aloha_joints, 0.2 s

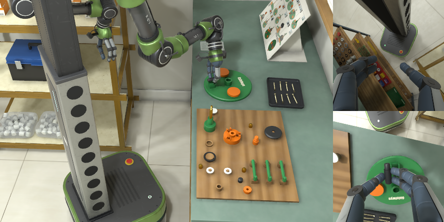R joints -21 12 75 -34 -109 -61, 493 -130 931, 0 0 -100, 24 97 0, 10, tips 0 -15 145, 12 13 146, -12 13 147. L joints -5 -48 128 -15 -95 -75, 118 191 962, -10 -39 -91, -24 90 -36, 50, tips 0 34 145, 12 -33 146, -12 -33 146. Torso joints 825. Base. Camera -351 -1330 2118, 33 64 -69, 89 -46 -1
[-0.093, -0.842, 2.236, -0.261, -1.655, -1.304, 0.39, 0.000, 0.034, 0.145, 0.012, -0.033, 0.146, -0.012, -0.033, 0.146, -0.359, 0.213, 1.308, -0.601, -1.896, -1.059, 0.08, 0.000, -0.015, 0.145, 0.012, 0.013, 0.146, -0.012, 0.013, 0.147, 0.825, 0.000, 0.000, 0.000]

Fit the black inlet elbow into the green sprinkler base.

[-0.093, -0.842, 2.236, -0.260, -1.655, -1.305, 0.40, 0.000, 0.034, 0.146, 0.012, -0.033, 0.146, -0.012, -0.033, 0.146, -0.362, 0.217, 1.302, -0.595, -1.896, -1.055, 0.00, 0.000, -0.004, 0.141, 0.012, 0.002, 0.142, -0.012, 0.001, 0.142, 0.825, 0.000, 0.000, 0.000]
